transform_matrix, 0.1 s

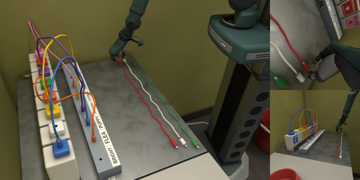R 535 -234 43, -16 -42 -89, 94 22 -27, 15, tips 15 26 124, 15 68 125, 6 44 74. Base. Camera 636 862 726, -13 -76 -64, -99 16 1
matrix: -0.314 0.935 -0.163 0.535 0.881 0.223 -0.417 -0.234 -0.354 -0.274 -0.894 0.043; gripper: 0.015; thumb: 0.015 0.026 0.124; index: 0.015 0.068 0.125; middle: 0.006 0.044 0.074
base: 0.000 0.000 0.000

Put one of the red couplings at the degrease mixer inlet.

matrix: -0.313 0.935 -0.164 0.535 0.881 0.222 -0.418 -0.234 -0.354 -0.276 -0.894 0.041; gripper: 0.014
